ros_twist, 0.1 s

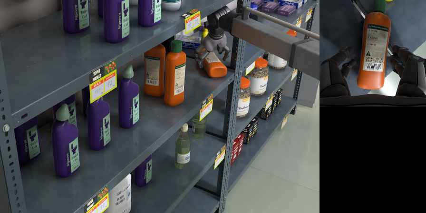R 367 -1045 851, -10 -46 -88, -97 -13 18, 91, tips 19 -54 147, 18 53 147, -18 54 147, -18 -53 147. Camera 993 612 1617, -21 -84 -49, -97 23 3

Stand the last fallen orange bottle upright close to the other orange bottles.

twist: {linear: {x: -0.016, y: -0.018, z: -0.029}, angular: {x: 0.30, y: -0.18, z: -0.24}}
gripper: {position: 0.091}
thumb: {thumb_x: 0.000, thumb_y: 0.000, thumb_z: 0.000}
index: {index_x: 0.000, index_y: 0.000, index_z: 0.000}
middle: {middle_x: 0.000, middle_y: 0.000, middle_z: 0.000}
ring: {ring_x: 0.000, ring_y: 0.000, ring_z: 0.000}
